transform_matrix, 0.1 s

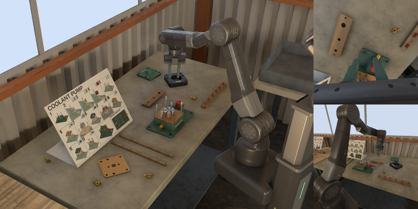R 609 -13 174, -7 7 -100, -67 -74 0, 32. Base. Camera -678 1226 1169, 63 -55 -55, -65 -76 1
matrix: 0.741 -0.667 -0.070 0.609 -0.664 -0.745 0.067 -0.013 -0.097 -0.003 -0.995 0.174; gripper: 0.032
base: 0.000 0.000 0.000

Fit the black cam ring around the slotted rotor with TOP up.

matrix: 0.818 -0.572 -0.058 0.645 -0.570 -0.821 0.042 -0.053 -0.072 -0.001 -0.997 0.164
